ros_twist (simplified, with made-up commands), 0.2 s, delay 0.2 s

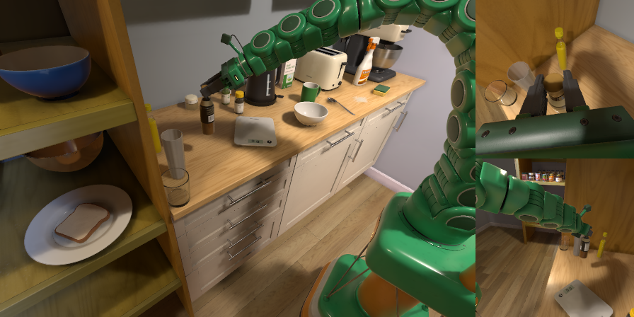R 770 233 255, 63 56 -54, 67 -74 2, 28. Camera 262 731 564, 46 -62 -64, -78 -62 3

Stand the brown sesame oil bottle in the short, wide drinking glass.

twist: {linear: {x: -0.112, y: 0.203, z: 0.030}, angular: {x: -0.01, y: 0.00, z: 0.55}}
gripper: {position: 0.025}
